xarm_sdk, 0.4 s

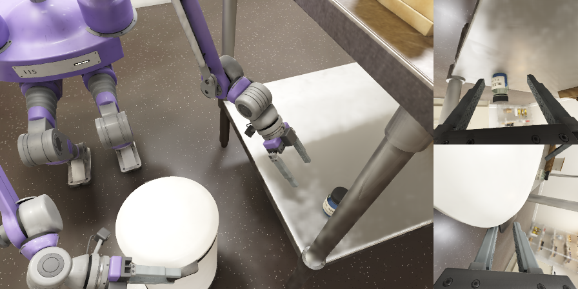R 651 168 369, 20 86 -46, 6 46 89, 27. L 499 561 371, 51 43 -74, -64 77 0, 80. Camera 860 193 1062, -59 21 -78, 33 94 1
right.set_servo_cartesian([651.0, 168.1, 369.0, 117.6, 2.6, 168.0])
right.set_gripper_position(285)
left.set_servo_cartesian([498.7, 561.3, 370.5, 179.7, 42.3, -140.2])
left.set_gripper_position(849)

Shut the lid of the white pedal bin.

right.set_servo_cartesian([651.4, 167.8, 359.5, 117.8, 0.6, 166.6])
right.set_gripper_position(283)
left.set_servo_cartesian([498.7, 561.4, 370.5, 179.7, 42.2, -140.2])
